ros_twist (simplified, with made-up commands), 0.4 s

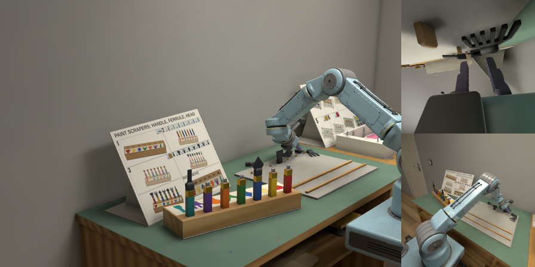R 664 -260 893, -1 -79 -62, 100 -2 0, 30. Base. Camera -519 1579 1526, 66 -70 -26, -73 -69 0

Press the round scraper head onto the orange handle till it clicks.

twist: {linear: {x: 0.000, y: -0.015, z: -0.011}, angular: {x: 0.00, y: 0.00, z: 0.00}}
gripper: {position: 0.030}
cmd_vel: {linear: {x: 0.000, y: 0.000}, angular: {z: 0.000}}
